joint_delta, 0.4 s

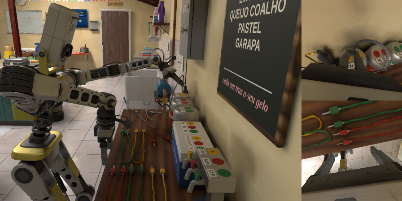R joints -29 121 24 126 108 -68 46, 344 -291 102, 0 0 -100, 0 -100 0, 110. L joints 95 45 -77 54 98 -55 -19, 703 333 254, 73 -32 -60, -41 -91 0, 17. Torso joints 408. Base. Camera 489 -1087 553, 2 96 -28, 100 -1 2

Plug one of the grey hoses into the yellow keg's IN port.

L481506502506500505498483 B500500500
